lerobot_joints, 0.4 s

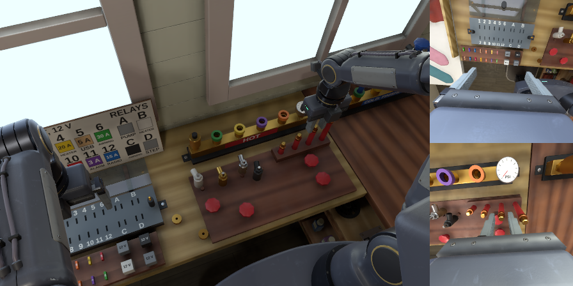R joints -2 25 -7 104 -22 51 10, 445 -262 108, 0 0 -100, 0 -100 0, 29. L joints 1 -5 -8 102 -21 80 -6, 337 350 278, 0 0 -100, 0 -100 0, 110. Torso joints 496. Base. Camera 38 193 884, 49 -19 -85, -35 -94 1
{"right_j1.pos": -1.9, "right_j2.pos": 25.0, "right_j3.pos": -7.1, "right_j4.pos": 104.5, "right_j5.pos": -22.0, "right_j6.pos": 51.0, "right_j7.pos": 9.6, "right_grip.pos": 26, "left_j1.pos": 0.9, "left_j2.pos": -5.1, "left_j3.pos": -8.4, "left_j4.pos": 102.2, "left_j5.pos": -20.8, "left_j6.pos": 80.2, "left_j7.pos": -6.2, "left_grip.pos": 100, "t1.pos": 495.5, "forward.pos": 0.0, "left.pos": 0.0, "turn_left.pos": 0.0}

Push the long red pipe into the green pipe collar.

{"right_j1.pos": -1.9, "right_j2.pos": 25.0, "right_j3.pos": -7.1, "right_j4.pos": 104.5, "right_j5.pos": -22.0, "right_j6.pos": 51.0, "right_j7.pos": 9.5, "right_grip.pos": 0, "left_j1.pos": 0.9, "left_j2.pos": -5.1, "left_j3.pos": -8.4, "left_j4.pos": 102.2, "left_j5.pos": -20.8, "left_j6.pos": 80.2, "left_j7.pos": -6.2, "left_grip.pos": 100, "t1.pos": 495.5, "forward.pos": -0.2, "left.pos": 0.1, "turn_left.pos": 0.0}
